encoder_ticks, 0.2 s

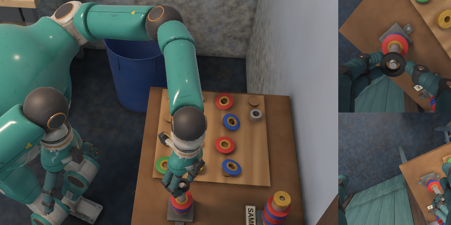R joints 154 80 -83 110 129 -105 -22, 393 -194 299, 0 0 -100, 0 100 0, 126, tips 0 -75 146, 12 74 147, -12 74 147. L joints 142 34 -97 66 -60 84 126, 574 -23 155, 1 -4 -100, 36 93 -4, 27, tips 0 22 145, 12 -23 146, -12 -23 146. Torso joints 357. Base. Camera 768 -486 1089, -28 54 -79, 88 47 1
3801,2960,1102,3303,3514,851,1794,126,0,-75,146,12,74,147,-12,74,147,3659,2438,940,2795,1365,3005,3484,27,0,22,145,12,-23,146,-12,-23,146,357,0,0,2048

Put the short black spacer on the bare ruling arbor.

3801,2960,1102,3303,3514,850,1794,126,0,-75,146,12,74,147,-12,74,147,3633,2439,930,2821,1346,2967,3497,12,0,10,141,12,-12,143,-12,-13,144,357,0,0,2048
